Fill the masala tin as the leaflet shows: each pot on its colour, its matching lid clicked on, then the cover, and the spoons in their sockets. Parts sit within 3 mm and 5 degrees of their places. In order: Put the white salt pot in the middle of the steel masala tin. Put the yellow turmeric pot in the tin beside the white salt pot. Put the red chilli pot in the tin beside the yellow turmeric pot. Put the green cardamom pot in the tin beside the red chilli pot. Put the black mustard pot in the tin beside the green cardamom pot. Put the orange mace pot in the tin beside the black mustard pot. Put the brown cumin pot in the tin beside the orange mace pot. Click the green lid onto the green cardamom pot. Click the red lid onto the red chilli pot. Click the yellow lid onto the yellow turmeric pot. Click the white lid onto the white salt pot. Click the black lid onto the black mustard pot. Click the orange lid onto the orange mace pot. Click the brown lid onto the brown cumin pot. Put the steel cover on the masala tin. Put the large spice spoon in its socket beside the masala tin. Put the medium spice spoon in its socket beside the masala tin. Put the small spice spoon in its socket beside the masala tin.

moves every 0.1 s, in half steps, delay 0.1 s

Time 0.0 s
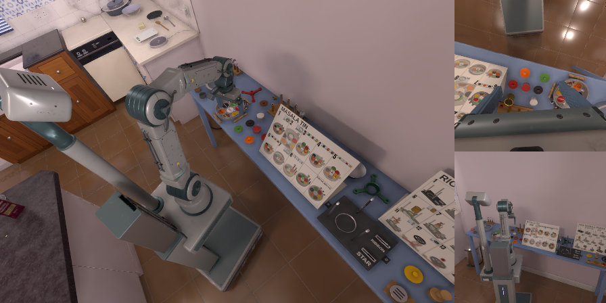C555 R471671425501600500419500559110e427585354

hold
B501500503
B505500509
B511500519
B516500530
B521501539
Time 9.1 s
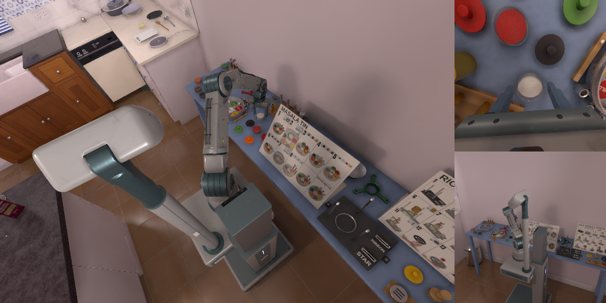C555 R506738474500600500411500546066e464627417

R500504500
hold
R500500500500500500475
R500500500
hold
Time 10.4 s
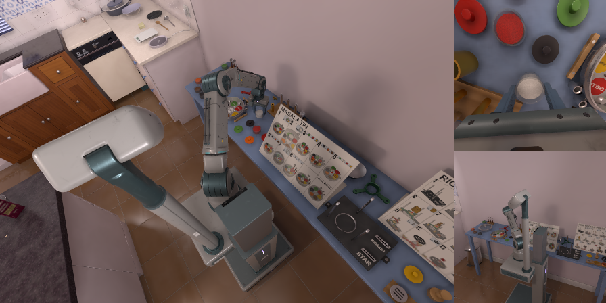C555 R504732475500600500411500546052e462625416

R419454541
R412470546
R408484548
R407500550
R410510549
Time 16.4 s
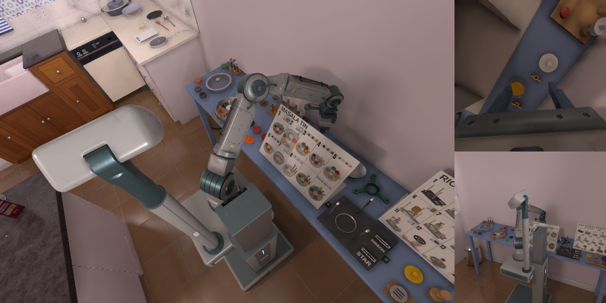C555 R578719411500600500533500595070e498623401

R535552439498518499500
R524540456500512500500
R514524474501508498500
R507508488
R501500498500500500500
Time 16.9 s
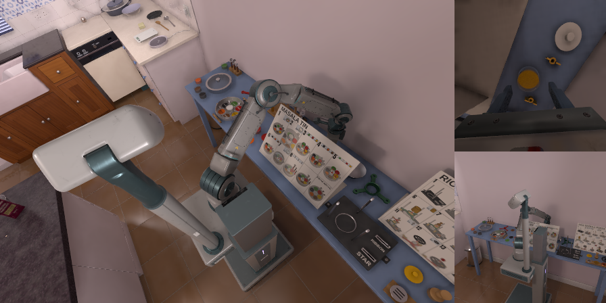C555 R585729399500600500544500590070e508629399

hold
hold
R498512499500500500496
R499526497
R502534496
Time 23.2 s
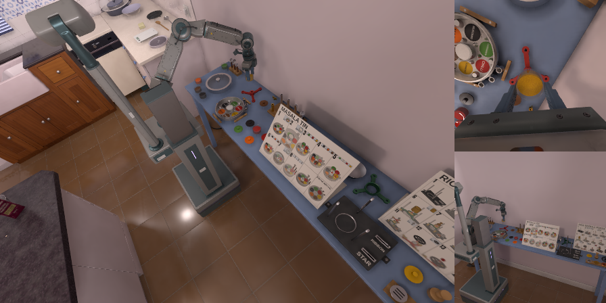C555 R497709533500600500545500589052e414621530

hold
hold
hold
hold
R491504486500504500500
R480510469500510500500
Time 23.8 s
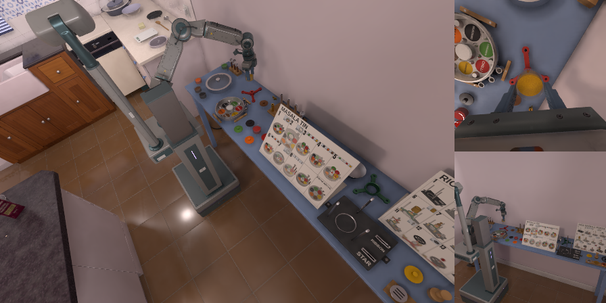C555 R497709532500600500545500589052e414621530

R468516449501516498500
R462522435500520500500
R455526427500522500500
R451528420500524500500
R449528417500524500500
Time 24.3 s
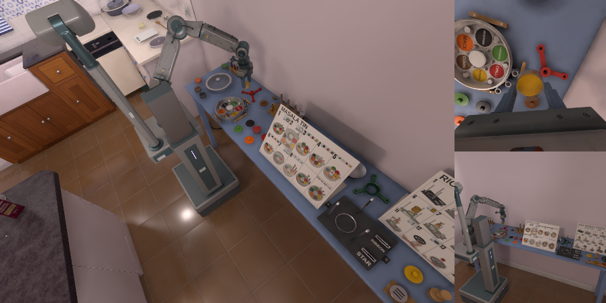C555 R488715519500600500558500582052e411615527

R449528417499526502500
R450528418499526502500
R450528418498524499500
R454526424498522499500
R458522433499520502500
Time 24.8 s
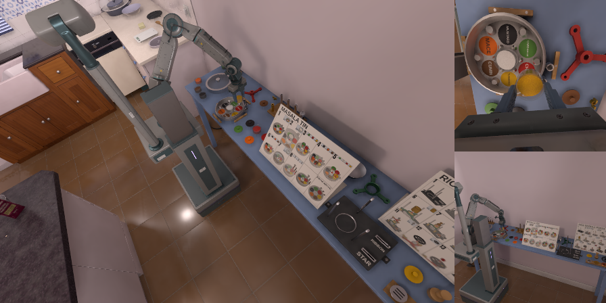C555 R475722496501600500575499566052e409610521

R469516448499516502500
R478512464500512500500e506500492
R488506480
hold
R500500500
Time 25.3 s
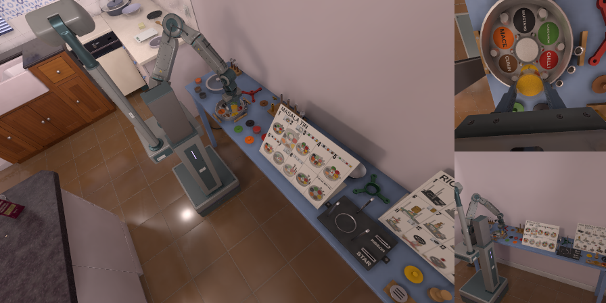C555 R467727484500600500583500556052e411609517

hold
hold
hold
R499518502
R498534504
R498540504
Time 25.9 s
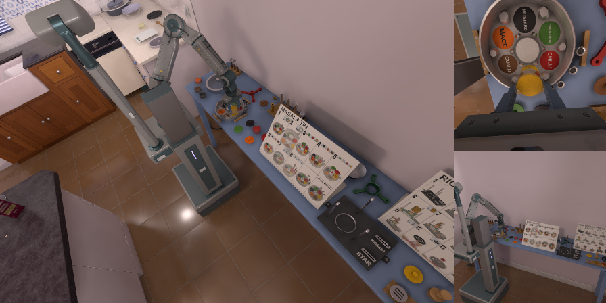C555 R467729484500600500583500556052e412609517

R499536502
R498532499
R500526500
R501516498
hold
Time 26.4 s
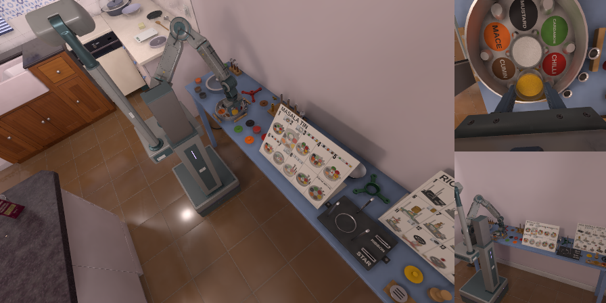C555 R467738485500600500583500556053e418614518

R500502500
hold
R500502500500500500510
R500502500500500500505
hold
hold
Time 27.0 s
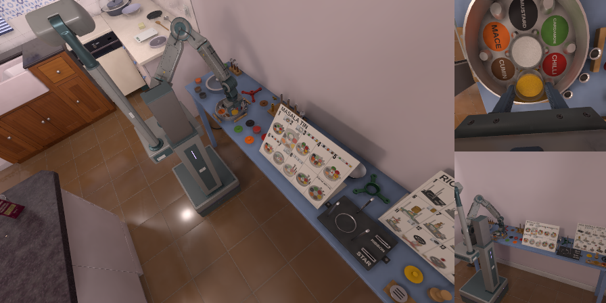C555 R467738485500600500583500556057e418614518

R500494500
R500474500
R501452498
R506448492500496500500
R519458481500492500512
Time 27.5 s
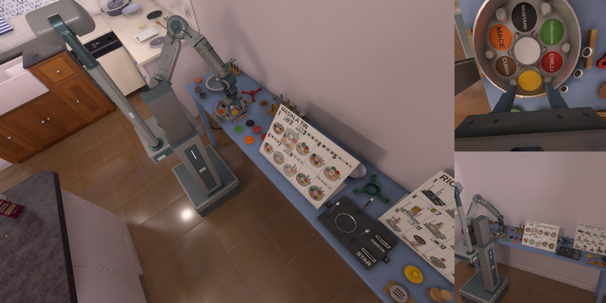C555 R467732484500600500583500556057e415611517

R538474457500484500500
R556484437500476500500
R564492425500470500500
R568498422500468500500
R570504422500468500500
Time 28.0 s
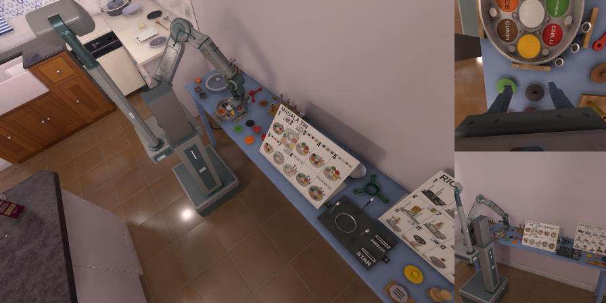C555 R480726470500600500570500572069e421612509

R570508422500468500500
R566512426500470500500
R558514433501474498500
R543512448501480498500e536532465
R530508464500486500500
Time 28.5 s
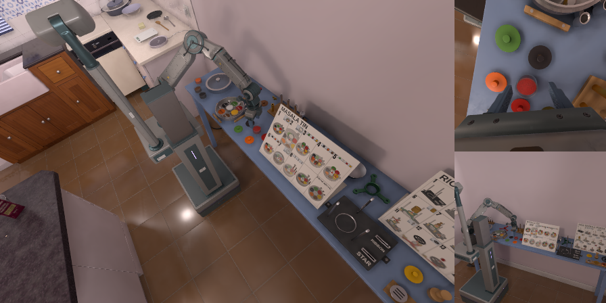C555 R497729450500600500548500588069e437621495

R516504483
R505502496499498497500
hold
hold
R500512500500500500496
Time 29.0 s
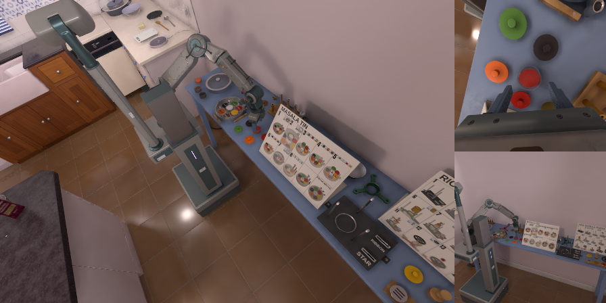C555 R500730447500600500544500590069e440624492

R501526498
R501534498
R500532500
R498528499
R498524499
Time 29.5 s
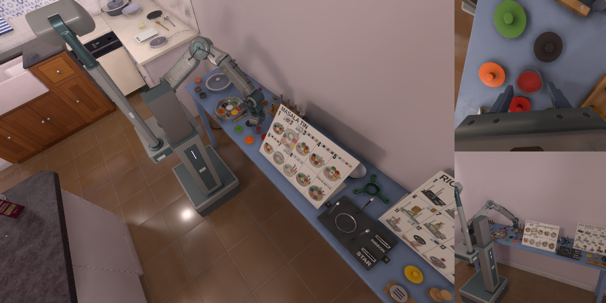C555 R500737447500600500544500590065e442627491

hold
hold
R500500500
R500500500500500500476
hold
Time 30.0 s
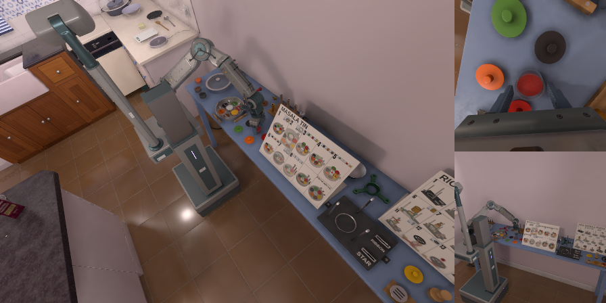C555 R500739446500600500544500590063e443629491

hold
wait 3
R498480504
R494458511500498500500
R485440533500490500500
R473436556500484500500
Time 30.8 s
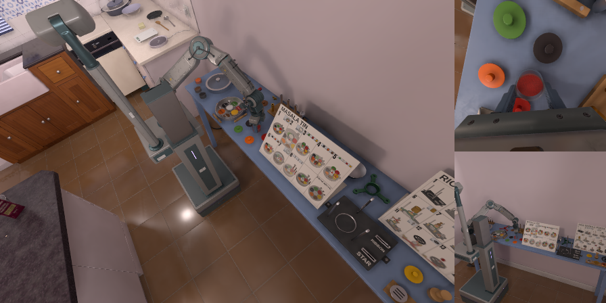C555 R499735448500600500543500590052e441626492

R462442577499478502500
R456454588499474502500
R453472595500474500500
R451486598502472501500
R452500601501472503500
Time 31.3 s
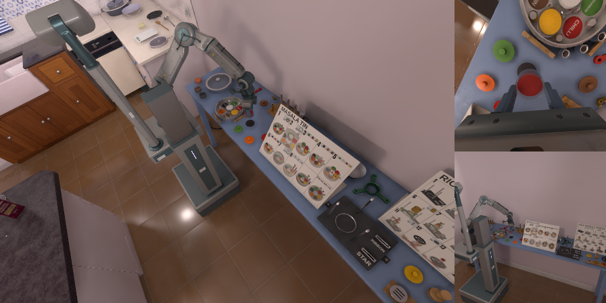C555 R490722468501600500524500597052e426612502

R453510599499472502500
R454520593500474500500
R458522584500476500500
R468520565500482500500
R479516545500486500500
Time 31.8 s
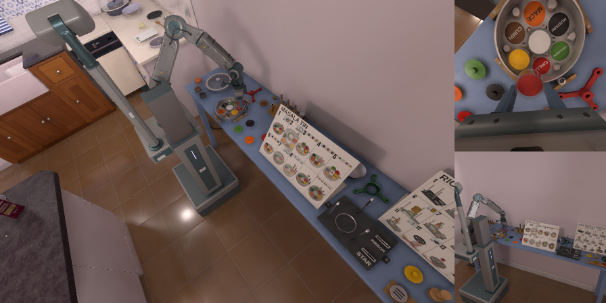C555 R477725493500600500499500600052e414607510

R489508521
hold
R500500500
hold
R500502500
R500518500
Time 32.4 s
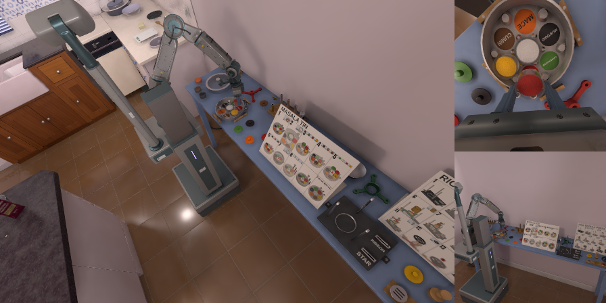C555 R474727500500600500493500600052e413607513

R500534500
R500538500
R500536500
R499532497e518520509
R500526500
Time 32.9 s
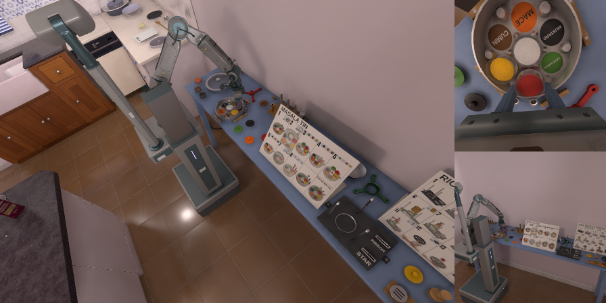C555 R474735500500600500493500600052e417611514

R499514502
R500504500
R500502500
hold
R500502500500500500510
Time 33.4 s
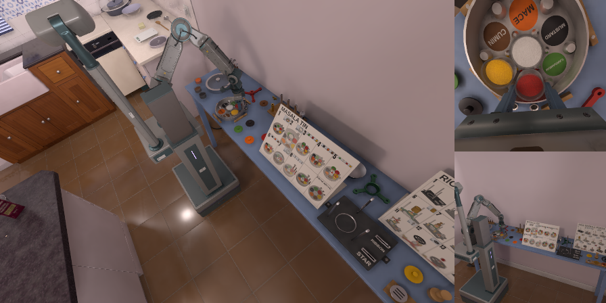C555 R475738500500600500493500600052e419613515

R500502500500500500505
hold
hold
R500494500
R500474500
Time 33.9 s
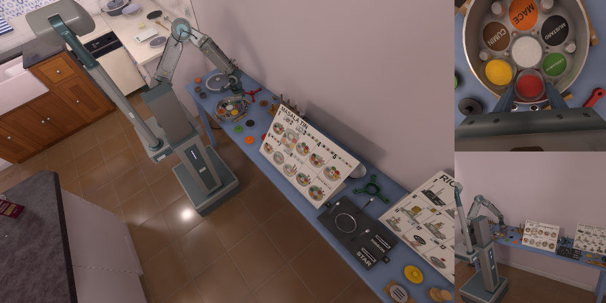C555 R475738500500600500493500600057e419613515

R499452502
R495448513
R493458530500500500513
R487472559
R481482585
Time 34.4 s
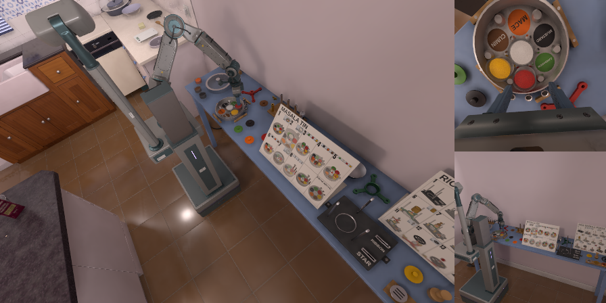C555 R474727504500600500494500600070e412608515

R477492601
R477498605
R477500605
R475500604
R474500606
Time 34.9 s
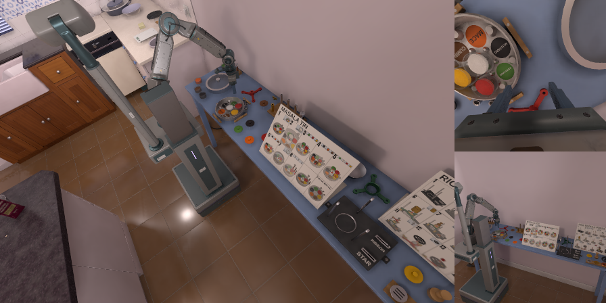C555 R467726531500600500493500600070e402609525

R476500607
R477500605
R475500604
R475500604
R476500607
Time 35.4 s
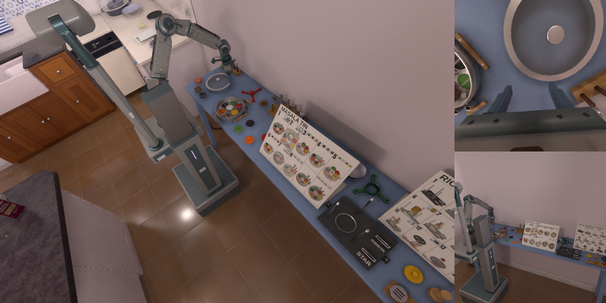C555 R461726560500600500494500600070e394614536

R476500607
R477500605
R475500604
R475502604e483546541
R477504605
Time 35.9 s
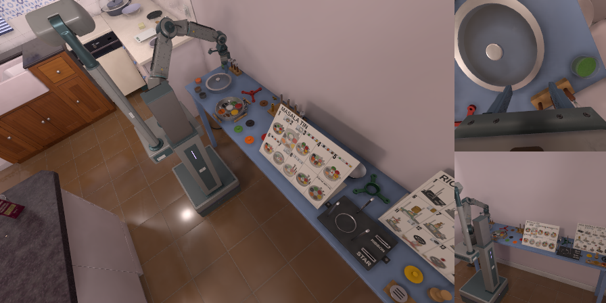C555 R454726588500600500494500600070e389623547

R477508605
R478512599
R479516588
R483514568
R489510546
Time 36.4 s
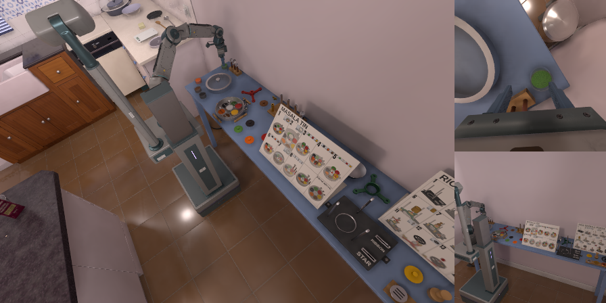C555 R448728614500600500494500600070e388639557

R494504524
hold
R500500500
hold
hold
hold
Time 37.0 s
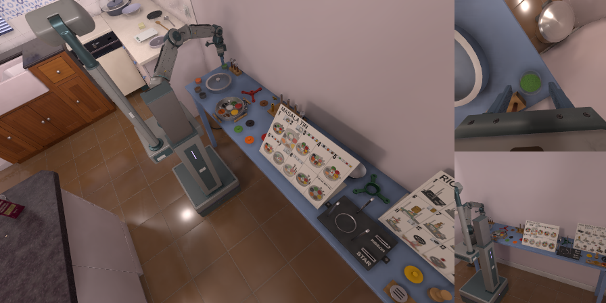C555 R447729619500600500494500600070e389644558

R511510501500500500496
R520522501
R518532500
R510532503
R504530500
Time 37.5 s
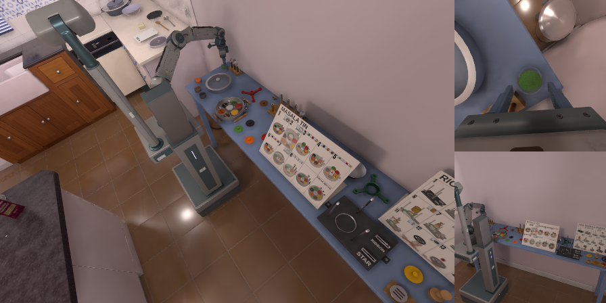C555 R450734619500600500494500600066e392647559

R503524499
R501514498
hold
R500500500
R500500500500500500475
hold
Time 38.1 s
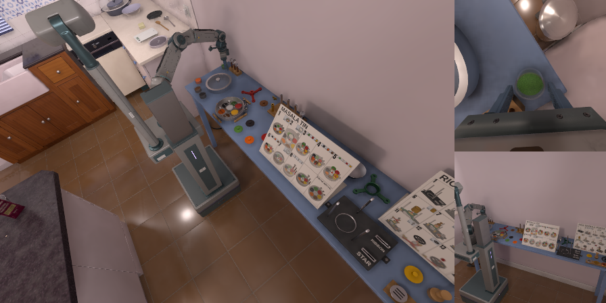C555 R451739619500600500494500600066e393650560

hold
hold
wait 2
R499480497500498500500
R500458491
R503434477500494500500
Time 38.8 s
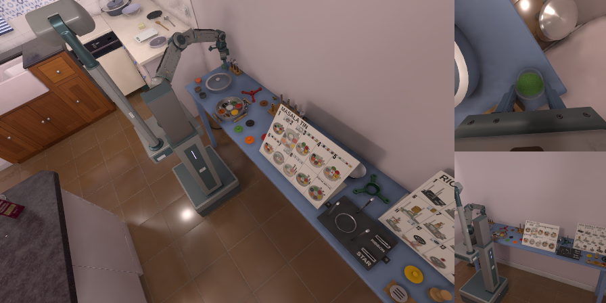C555 R451737619500600500493500600052e393649559

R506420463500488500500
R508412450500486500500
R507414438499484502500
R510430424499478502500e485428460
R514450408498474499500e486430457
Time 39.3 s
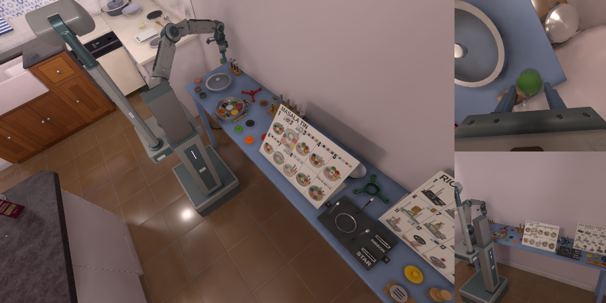C555 R452717608500600501483499598053e390631552

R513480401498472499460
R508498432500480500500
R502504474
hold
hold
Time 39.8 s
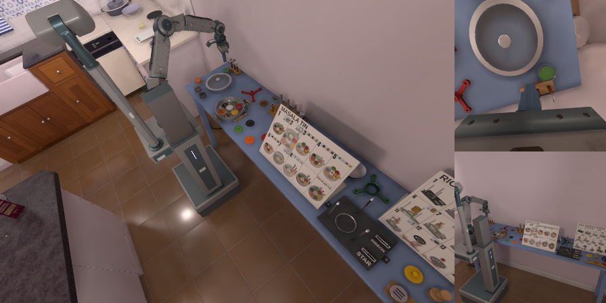C555 R455711590500600501465499594000e388618543

hold
R498512508500496500540
R495526518500490500540
R492542528499486502540
R491552534500482500531
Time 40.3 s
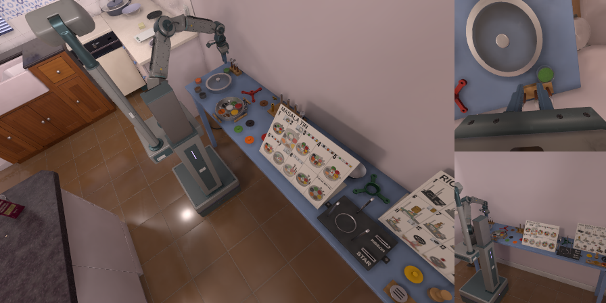C555 R454714592500600501461500592039e389620544

R489558537500480500500
R489552537500480500500
R492542528500484500500
R494530520501490498500
R497514510
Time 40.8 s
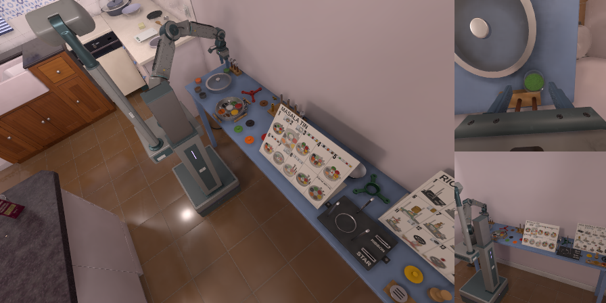C555 R452727601500600500447500585070e391630550

R498504504500498500500
hold
hold
R498512499500500500496
R500526500
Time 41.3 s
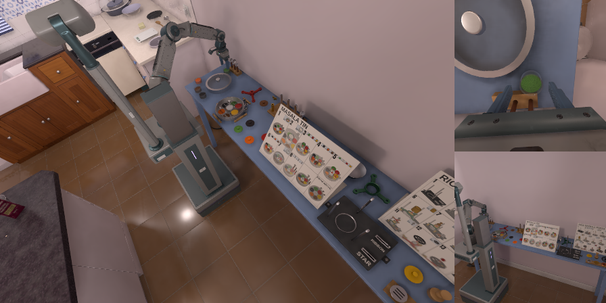C555 R452729602500600500445500583070e392631551

R500534500
R500532500
R500528500
R500524500
R500514500
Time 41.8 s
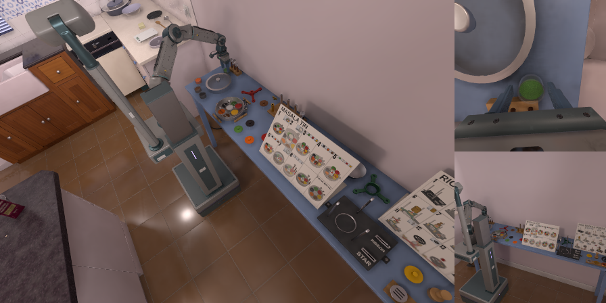C555 R452737602500600500445500583066e393635553

hold
hold
R500500500500500500475
hold
hold
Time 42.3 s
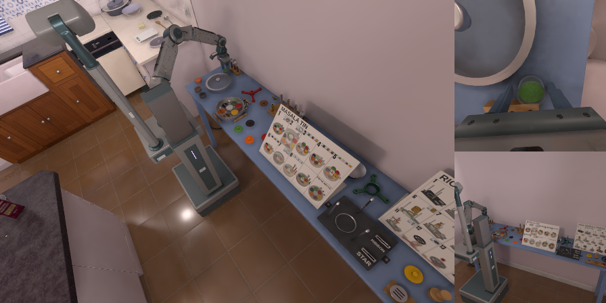C555 R452739602500600500445500583057e393636553

hold
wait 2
R500480500
R500458500
R500444500
R498446499
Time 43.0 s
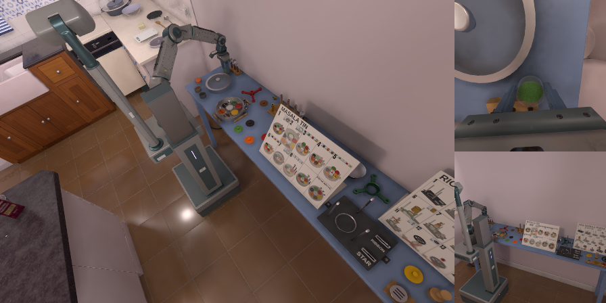C555 R452735602500600500445500583053e393634552

R499458497500504500500
R502472488500510500500
R507474465500530500500
R510470442500550500500
R510474429500560500500
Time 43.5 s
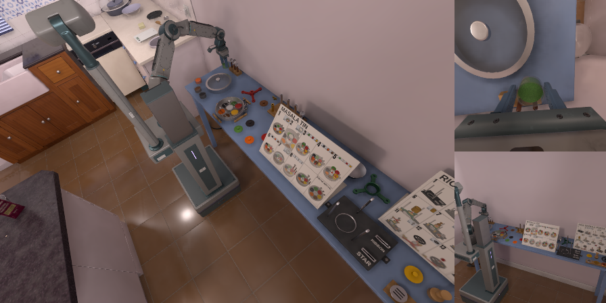C555 R452724599500600500454500589053e390627549

R511486422500564500500
R514494422500566500500e484478487
R514494422500566500500
R511496422497566501500
R512498421497566501500
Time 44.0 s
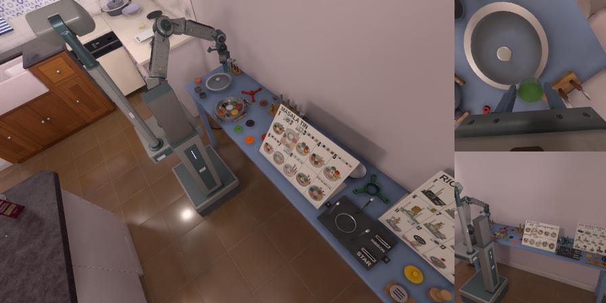C555 R455721578500600501512499599053e386619544

R513500423500566500500
R513500423500566500500
R512498421498566499500
R512500421498566499500
R511500422500566500500
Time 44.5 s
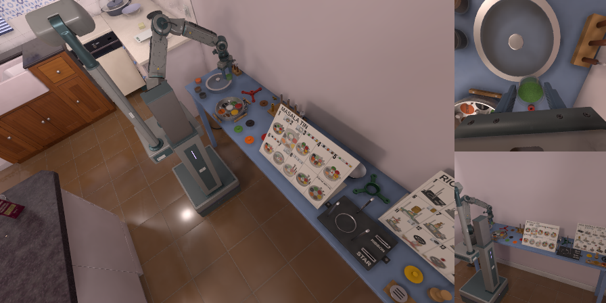C555 R459720557500600500568500574053e386615541

R514500422500566500500
R514502422500566500500
R511504422500564500500
R512508421498564499500
R514512422497566501500e520516508
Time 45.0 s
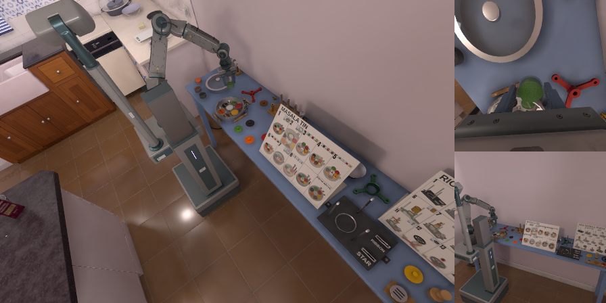C555 R462721536500600501598500520053e388614539

R513518423499566502500e527520509
R511520427500562500500e531520505
R509520439500550500500
R508514455498538499500
R504508475498520499500
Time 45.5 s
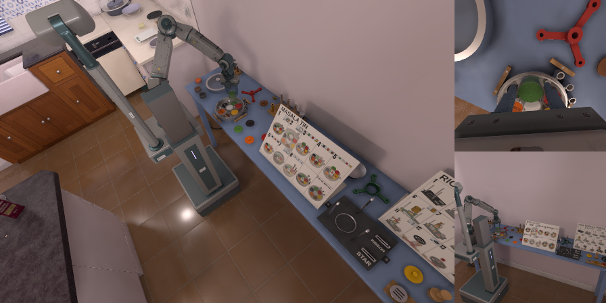C555 R465726516500600500593500464053e395619540

hold
R498500499500500500500
hold
R500502500
R497518501
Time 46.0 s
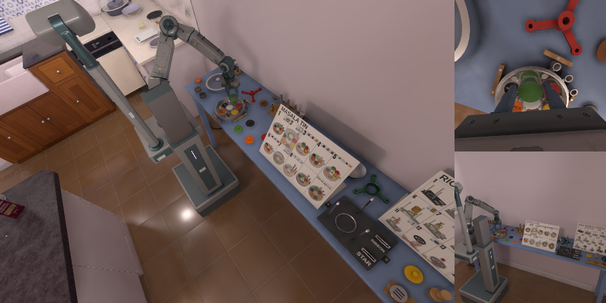C555 R465727513500600500590500456053e397620541

R496534503
R496540503
R497536501
R500532500
R500526500
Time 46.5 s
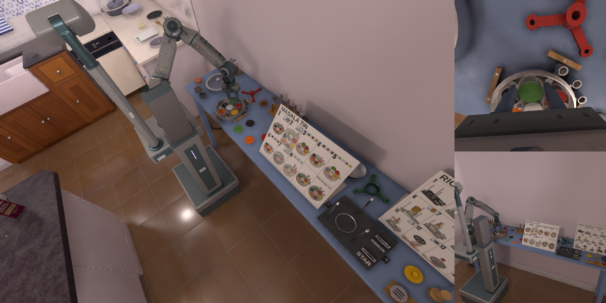C555 R465736514500600500590500456053e400623542

R501514498
hold
hold
R500502500
R500502500500500500510
R500502500500500500505
